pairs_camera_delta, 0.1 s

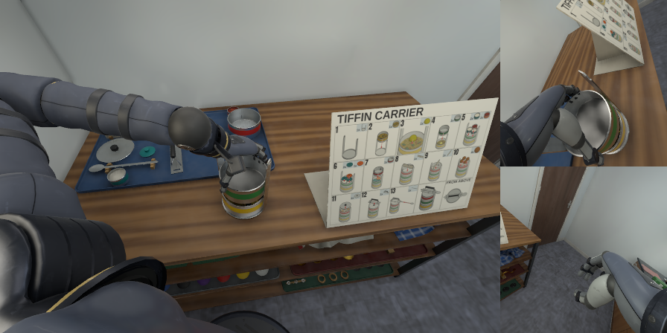R 555 306 24, 18 40 90, 85 -52 6, 26, tips 15 26 124, 24 67 125, 6 67 125, -10 40 66, -21 39 59. L -12 21 551, 1 67 75, -74 51 -44, 96, tips 16 23 117, 21 -113 120, 5 -112 123, -12 -108 121, -28 -104 102. Head 30 49. Camera 544, 0 -66 -75

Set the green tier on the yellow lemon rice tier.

R: position x=+0 y=+0 z=+0 thumb thumb_x=+0 thumb_y=+0 thumb_z=+0 index index_x=+0 index_y=-1 index_z=+0 middle middle_x=+0 middle_y=+0 middle_z=+1 ring ring_x=+0 ring_y=+0 ring_z=+0 little little_x=+0 little_y=+0 little_z=+0 | L: position x=-1 y=+6 z=+3 rotation rx=-0.1 ry=-0.1 rz=+0.1 thumb thumb_x=-2 thumb_y=-4 thumb_z=+1 index index_x=-1 index_y=+11 index_z=+4 middle middle_x=+0 middle_y=+8 middle_z=+2 ring ring_x=+1 ring_y=+5 ring_z=+1 little little_x=+0 little_y=+0 little_z=+0
